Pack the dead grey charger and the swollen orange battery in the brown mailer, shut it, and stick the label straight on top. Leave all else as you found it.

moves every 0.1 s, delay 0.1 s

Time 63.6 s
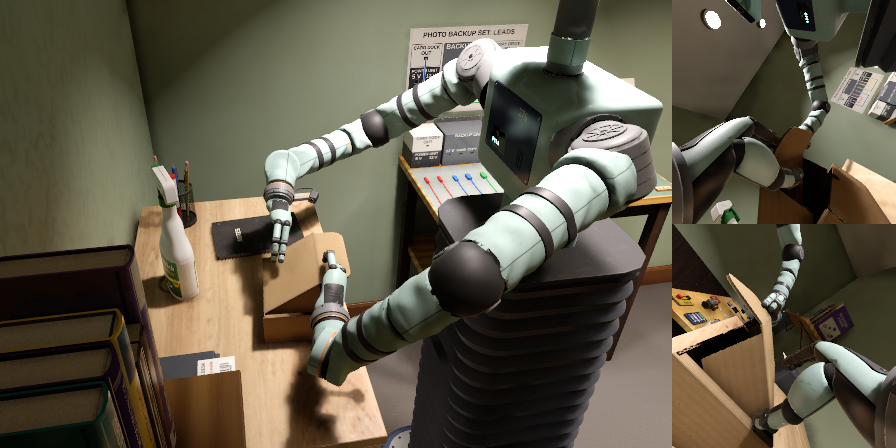C532 R471666483491586450510451413073t513499604i518584606m504585605e523635574 L496662459477548584486584448017t514466602i517439609m503431605e541604388

L500501500496499500500i501491496
Rt501498500 L500500499i502484494
Li501494496
R500499500500500500500 L500499500t499505500i500498500
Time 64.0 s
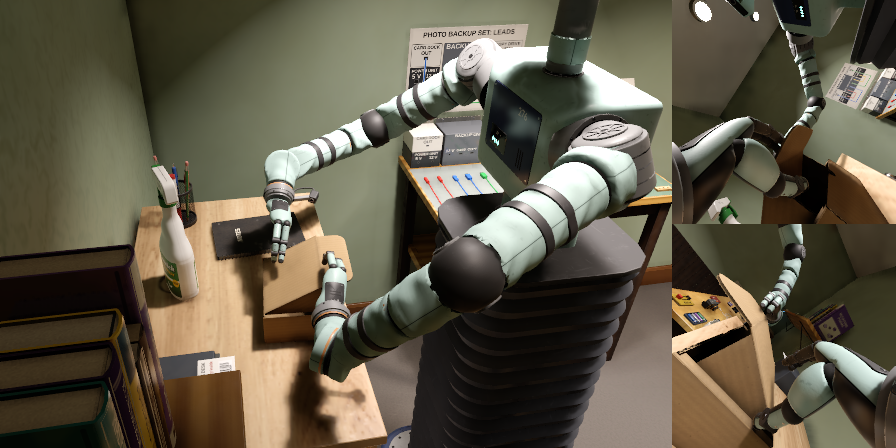C532 R471666483491586450510451413073t513499605i518584606m504585605e523635574 L496662459476551582486582445050t513491605i518427603m503429605e541603387

Lt499504500
hold
Rt500498499
Rt499499500 Lt499501499
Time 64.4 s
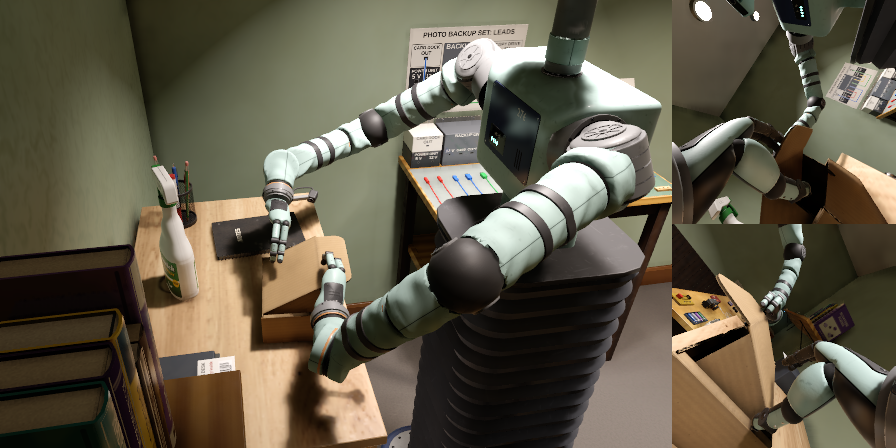C532 R471666483491586451510451413074t514498604i518584606m504585605e523635574 L496663459476551582487582445052t513493605i518428605m503429605e541603387

L501499500499500500500
L501500501494499499500t500499499
L501501501492498498500t500499500
L501501500495499499500
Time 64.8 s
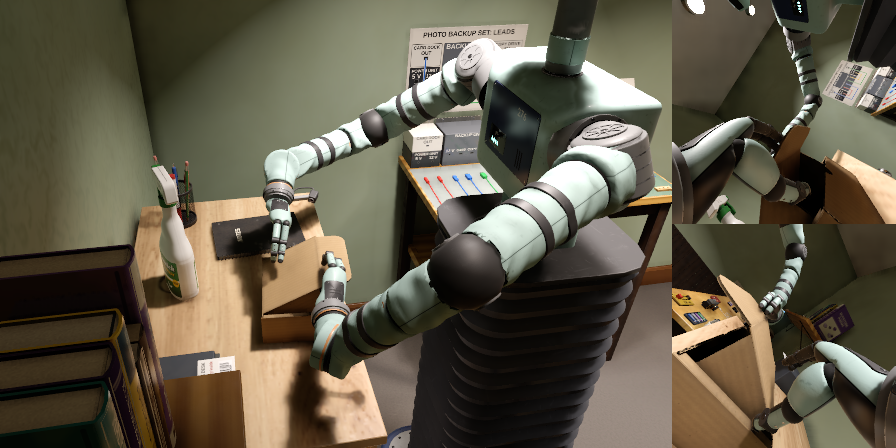C532 R471666483491586450510451413074t513498605i518584606m504585605e523635574 L496663459476557578489579439052t513493604i518428605m503429605e540600387

hold
Rt500499499 Li500501500
hold
hold
hold
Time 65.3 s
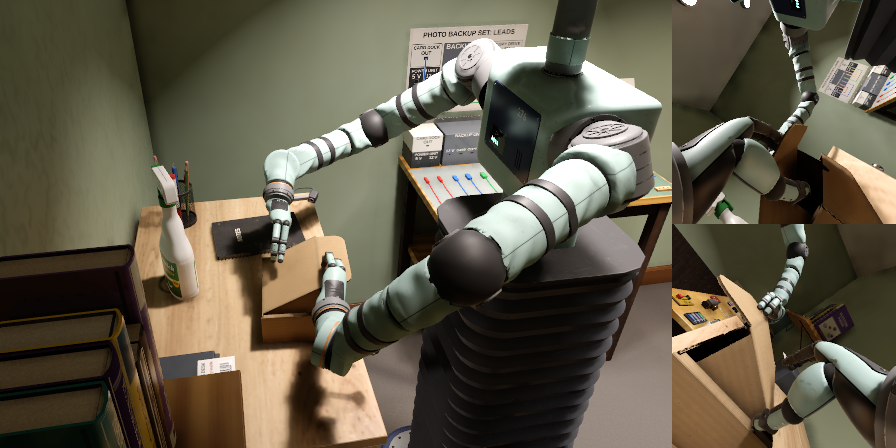C532 R471666483491586450510451413074t513498604i518584606m504585605e523635574 L496664459476558578489578438051t513493604i518428605m503429605e540599387

L501498502i500502500
hold
hold
hold
Li500501501
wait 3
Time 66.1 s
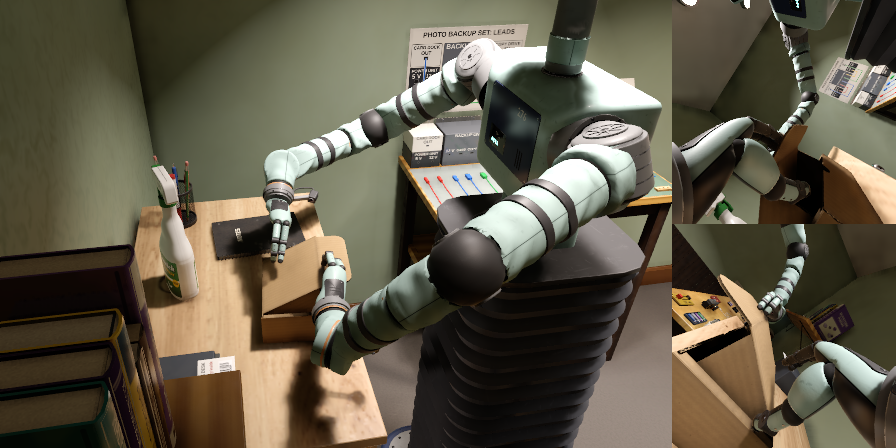C532 R471666483491586450510451413074t513498604i518584606m504585605e523635574 L496663459476558578489578438051t513493604i518429605m503429605e540599387

hold
hold
hold
Li500501499
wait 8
Li500500501
hold
hold
hold
hold
Li500501499
hold
hold
hold
hold
hold
Li501501500
hold
hold
hold
hold
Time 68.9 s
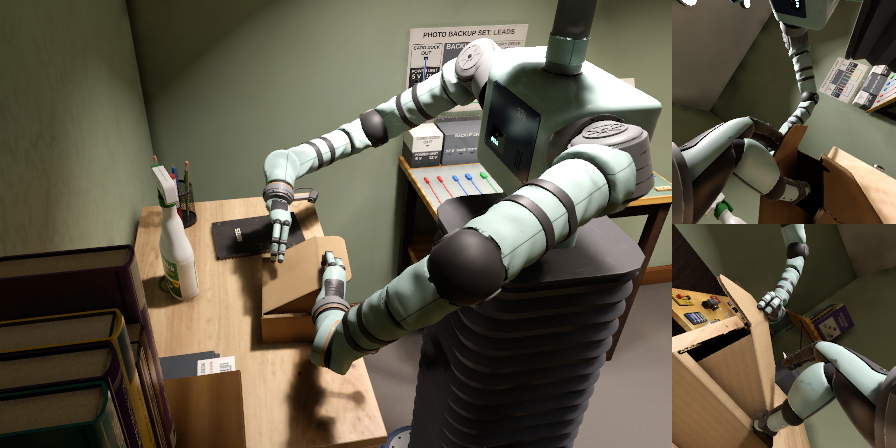C532 R471666483491586450510451413074t513498604i518584606m504585605e523635574 L496663459476558578489578438051t513493604i518428606m503429605e540599387

hold
Li499500501
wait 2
Li500501500
Rt501499500
R501499499503502500500 L503496500501501500500t500505501i500495500m500494501
R499499496508506499500 L506492500502502498500t500511500i500488499m500489500
R498499495512509499500 L508486500505503498500t500515499i500486499m500484500
R497501494514510499500t500498501 L508482499507503498500t500514498i500489499m500486500
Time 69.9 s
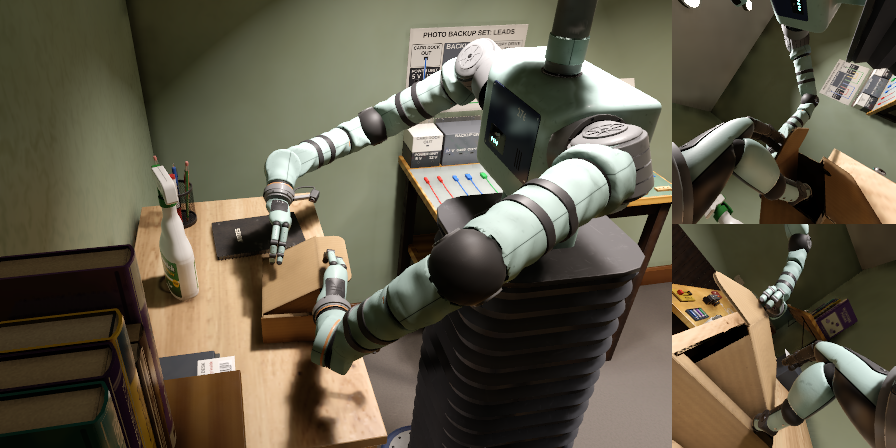C532 R470667482488591461502461408075t514497604i518584606m504586605e520632575 L498660459479556580489580442070t513502605i518419605m503419605e541598386

R497502494515510499500t499496501 L507479498509502498500t500509499i500492499
R497503494515510499500 L506475498509502499500
R497503496511509499500t499498500 L501474498509502499500
R499502498503506500500 L494474498508501498500e497496502
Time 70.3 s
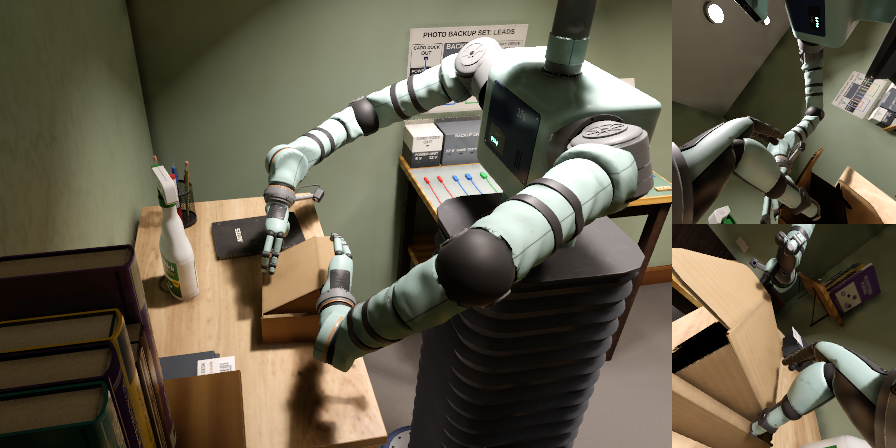C532 R468669480485597483487481403079t513493604i518584606m504586605e515625571 L500650458483545588489588453080t513511603i518411604m503410606e543596383

R500502501497503501500 L490476499506501498500e496493504
R501502502495501501500 L489478501505501498500e496495504
R502503502495500500500 L490481501503500498500e497494503
L492486501501500498500t500498501
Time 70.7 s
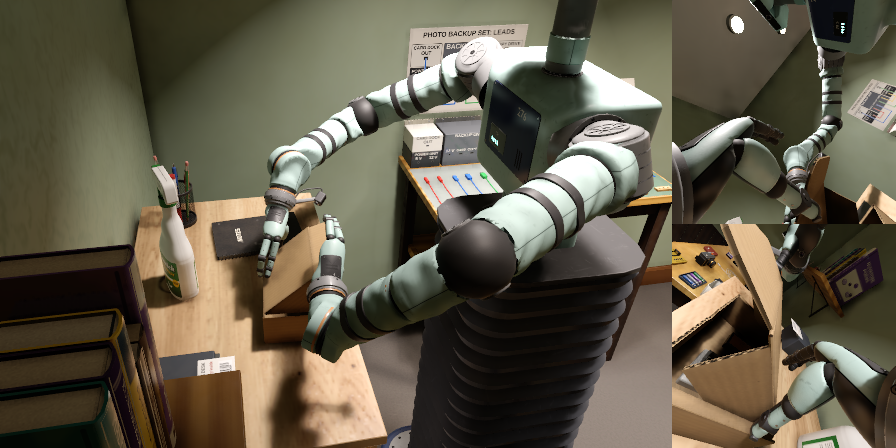C532 R468669480484596479485476404080t511492604i518584606m504586605e517627573 L495641458485539591492591459080t513512603i518411604m503410606e541593384

Rt503502501 L495490500501500498500
L499497500502500498500t499497501
Rt504502501 L503505500503500498500t499495502
L507516501503500496500
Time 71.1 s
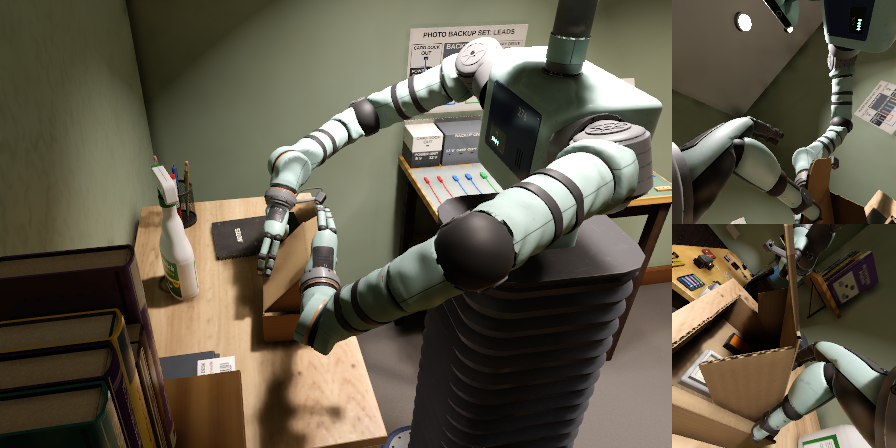C532 R468669480485596479485476404080t511492604i518584606m504586605e517627573 L494639458486538592494592461080t513513602i518411604m503410606e541594385

Rt504502501 L508524502503500494500
L507527502503500493500
Rt505502501 L505523502502500495500t500501500
L503511501
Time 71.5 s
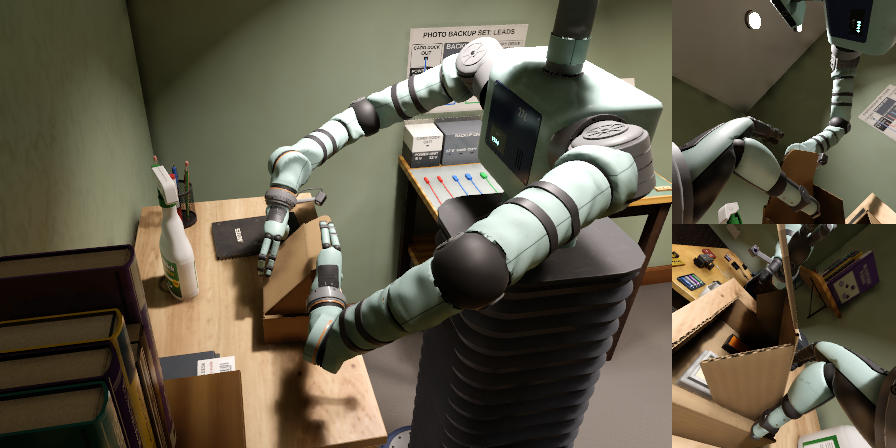C532 R468669480484596479485476404079t512493604i518584606m504586605e517627572 L497651459490534594503594466080t513509604i518411604m503410606e541604387

hold
Lt500501500
hold
hold
Rt505501501
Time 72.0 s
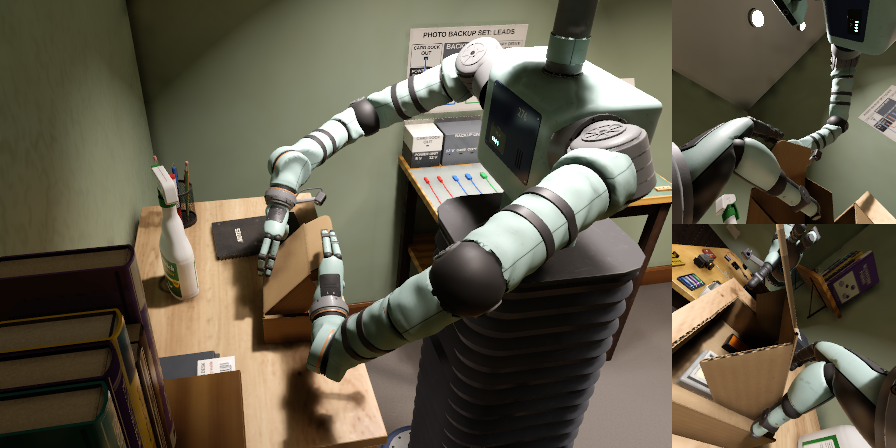C532 R468669480484596479485476404079t512493604i518584606m504586605e516627572 L497651459490534593503594466080t513510603i518411604m503410606e541604387

L500499499
hold
hold
hold
L501505497503500500500
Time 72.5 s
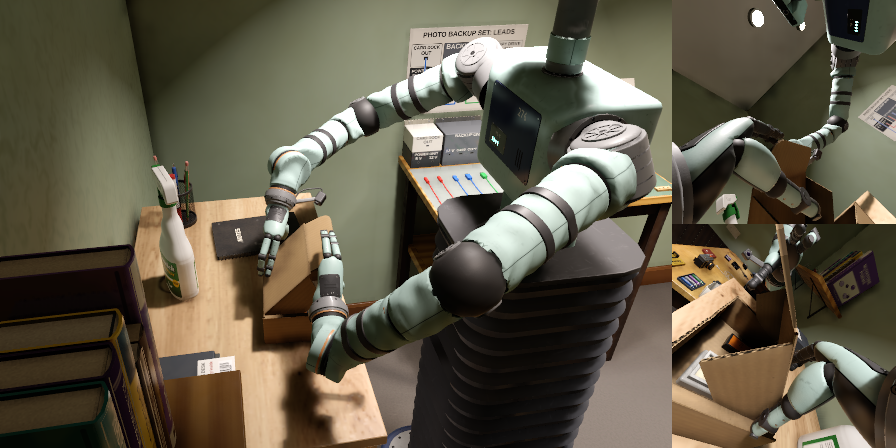C532 R468669480484596479485477404079t512493604i518584606m504586605e516627572 L497652458490533594503594467080t513511603i518411604m503410606e541604387

R502504499499499500500 L500511495505500500500
L496513494505500501500
R502504499t505501501 L493513494505500503500
R502504499499500500500 L495510497503500506500
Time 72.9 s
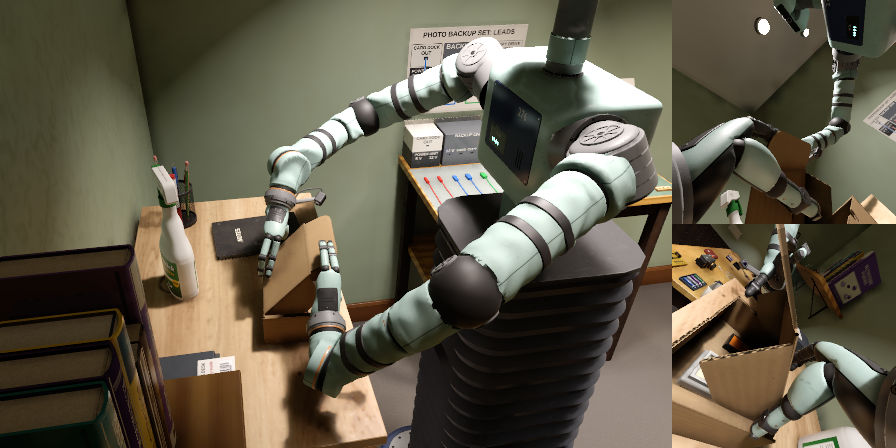C532 R468669480484597479486477404080t512492604i518584606m504586605e516627572 L495658456489526596499597474080t513511603i518410604m503410606e542614391

L498505499501499509500
R502504499t506502501 L499503501499499511500
R502504498499499501500t506502501 L499502502498500512500e497502506
L500502502496499512500
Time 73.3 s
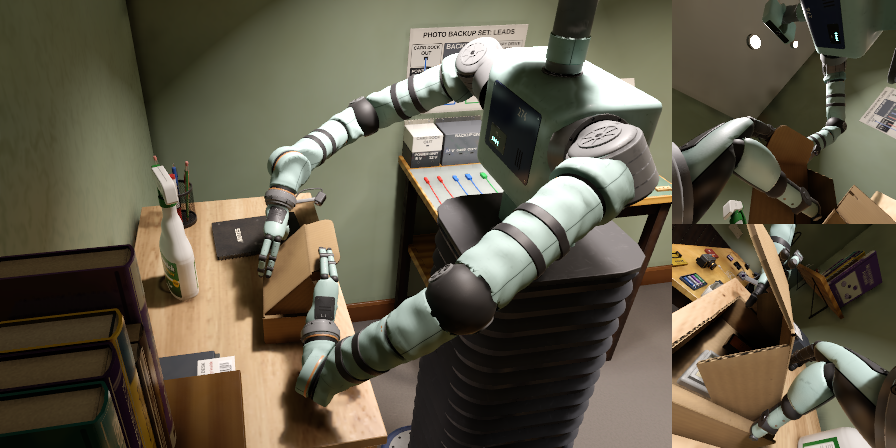C532 R468669480483597480487478403081t512491604i518584606m504586605e516627572 L495659456484526595483595472080t515511603i517410604m503410606e541617394

Rt506504501 L499502504495499511500
L498502504495499509500t497499500i500501501
L498503504495499508500t496499500
Rt506504502 L499501502496499505500t495499500
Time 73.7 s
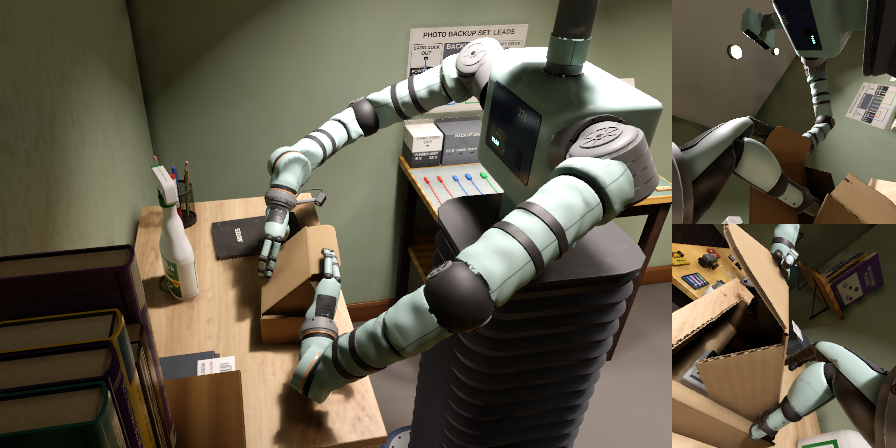C532 R468669479483597480487478403080t513492604i518584606m504586605e516627572 L494661457479530593473590465080t515511603i517411604m503410606e541616393

Lt495499500
Rt506505502 Lt495499500i501501501
Rt504505502 Lt495498500
Rt501512503i500496501m500496500 Lt495498500
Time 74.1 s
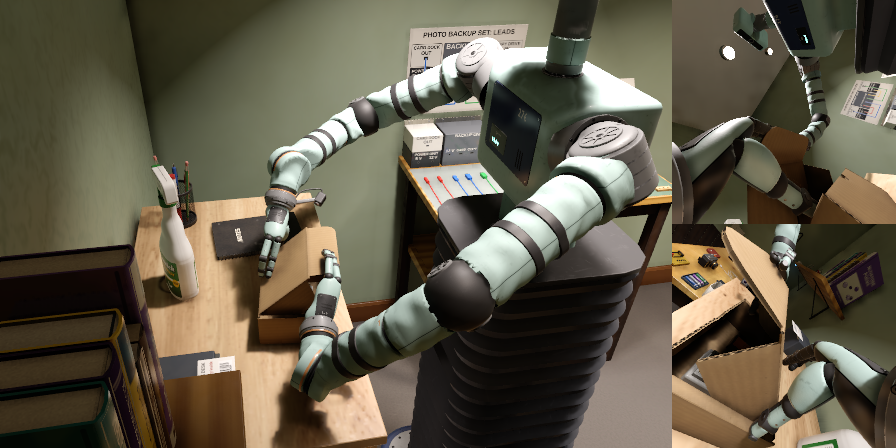C532 R468669480483597480487478403080t513492604i517584606m504586605e516627572 L494661457478531593472589464080t513512603i518411604m503410606e541615393

Rt501519503i500491502m500493500 L500499501
Rt501520503i500490502
Rt501515502i500493501
Rt501509501i501497500m500499500 Lt497497501i500499500
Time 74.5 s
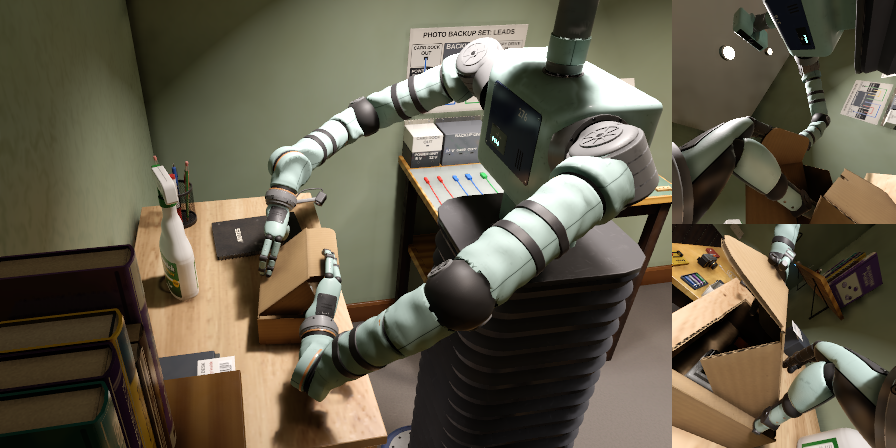C532 R468669480483596480486477404069t511497605i516579607m504579605e516627572 L494661457478531593472589464080t512511603i518412605m503410606e541616393

Rt501505501i501501500m500501500
Rt501504501i501503499m500502500 Lt497496500
Rt501503501i501504499m500503500 Lt497496500i500499500
Rt501502501 L500498501500501501500t499498500i500502501m500503500
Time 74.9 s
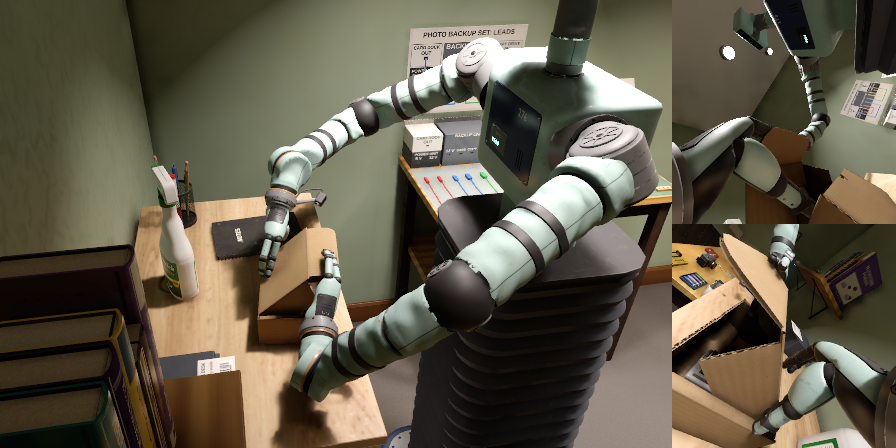C532 R468669480483596480486477404072t511495605i516579607m504581605e516627572 L494661457479531593472589464080t512509603i518410604m503410606e541616393

Rt502501501i501504499m500502500 L498501499499502504500t500501500i500501500m500505500
Ri501504499 L496504498498503506500t501501500
Rt502501500i502505499 L496503499498502505500t499489503i500502501m500501500
Rt502500500m500501500 L496501500498500503500t498474503i500512504m500504501
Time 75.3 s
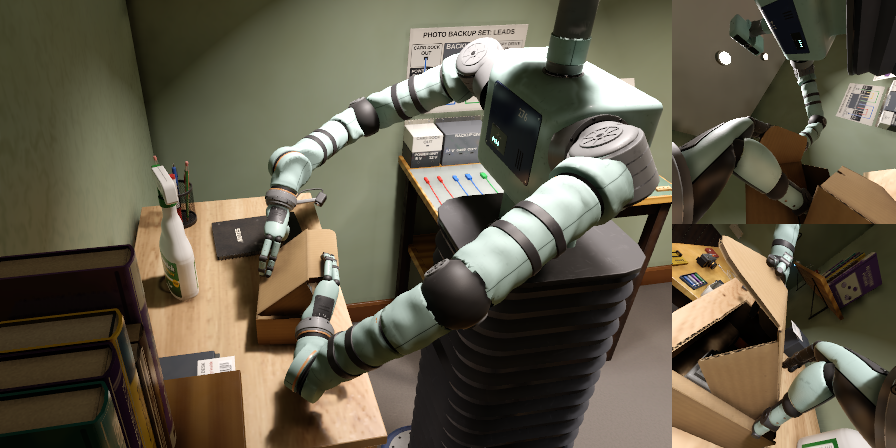C532 R468669480483596480486477404075t511495605i516581607m504582605e516627572 L493663456479532592466586463080t516507604i518410604m503414606e540617395

Lt497468502i500519505m500506501
Rm500503500 L499499501499500501500t498477501i500515504m500505501
Lt498489499i500509502m500503500
Lt497491497i500508500m500512498
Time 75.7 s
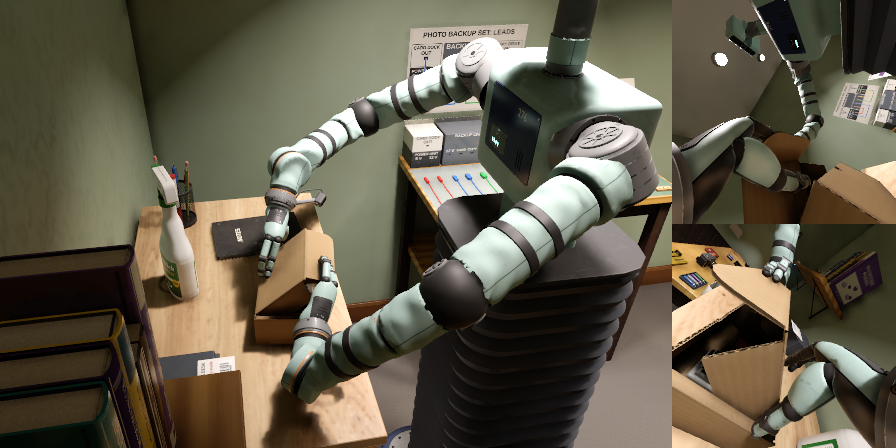C532 R468669479483596480486477404078t511494604i516584606m504585606e516627572 L492663456479532592465586462053t517486606i518420607m503419606e540617396

Ri501501500 Li500513498
Lt497496498i500510498m500508499
Lt497499500i500506498m500504500
Lt497502500i500502499m500501500
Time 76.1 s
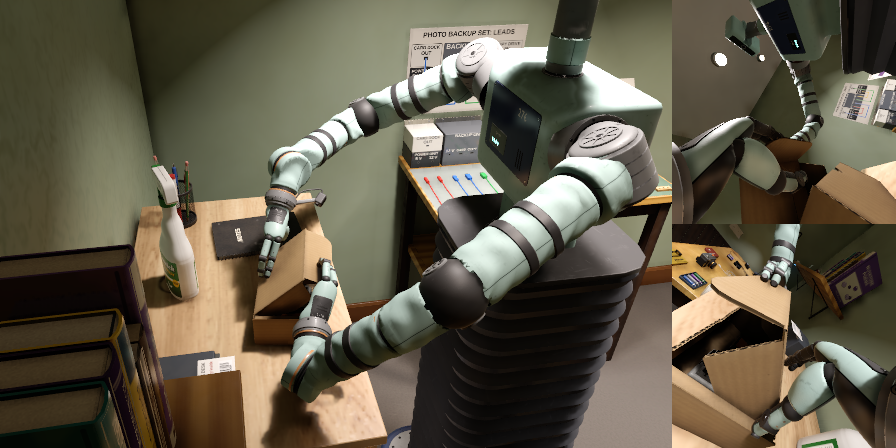C532 R468669480483596480486477404078t511494604i516584606m504585605e516627572 L492663457479532592465585462044t516484604i518427606m503427605e540617396

Rt501500500 Lt497502500i500501500
hold
Lt497500500
Lt497500500i500502500
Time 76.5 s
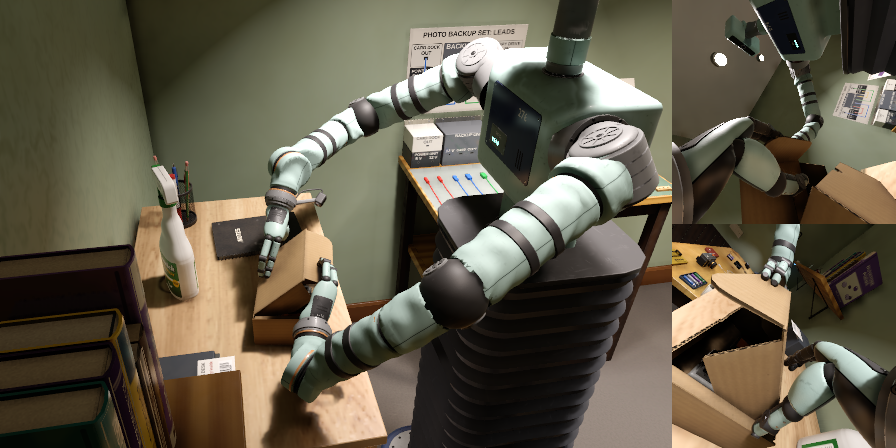C532 R468669479483596480486477404078t511494604i516584606m504585605e516627572 L492663457479532592465585462048t516486604i518426606m503426605e540617396

Lt497500500
Lt499509500i500501500m500500501
Lt497520500m500501500
Lt496522499i500501500m500501500
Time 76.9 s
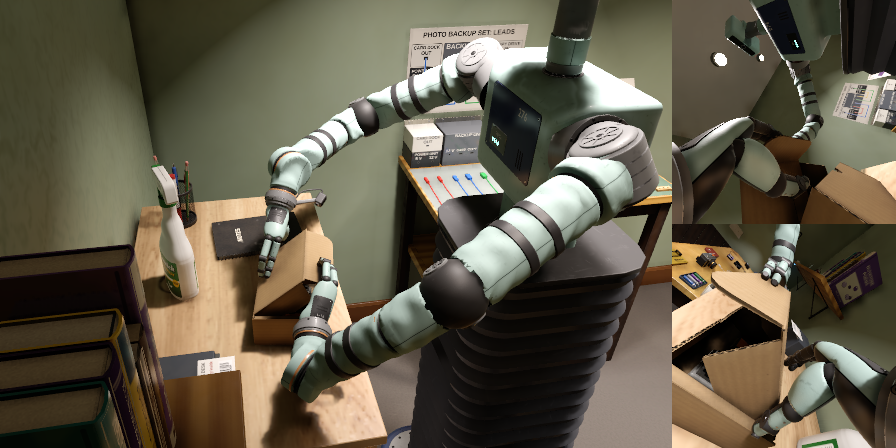C532 R468669479483596480486477404078t511494604i516584606m504585605e516627572 L492663456479532592465585462057t516495605i518425605m503425606e540617396

Lt495521496
Lt495520492m500501500
Lt497513495
Lt499500500
